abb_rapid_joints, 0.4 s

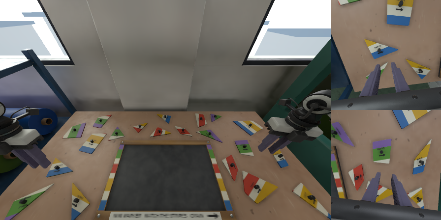R joints 56 79 -59 104 -96 89 -144, 399 -444 114, -1 0 -100, -23 -97 0, 31. L joints 92 88 -100 103 91 -91 15, 333 491 116, -16 0 -99, 0 -100 0, 31. Torso joints 389. Base. Head 0 42. Camera 154 0 565, 74 0 -67, 0 -100 0
T_ROB_R: MoveAbsJ [56.2,79.4,-59.2,103.8,-96.0,89.3,-143.9], vmax, fine, tool0;
T_ROB_R: g_MoveTo 31.1;
T_ROB_L: MoveAbsJ [92.0,87.9,-99.7,103.1,90.7,-91.2,15.2], vmax, fine, tool0;
T_ROB_L: g_MoveTo 30.6;
Set_torso [389.1];
Set_base [0.0,0.0,0.0];
Set_head [0.1,42.0];

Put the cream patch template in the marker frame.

T_ROB_R: MoveAbsJ [56.2,69.7,-60.5,93.8,-101.7,88.0,-139.5], vmax, fine, tool0;
T_ROB_L: MoveAbsJ [87.6,81.0,-101.8,92.2,91.8,-88.5,11.0], vmax, fine, tool0;
Set_base [-0.1,0.0,0.0];
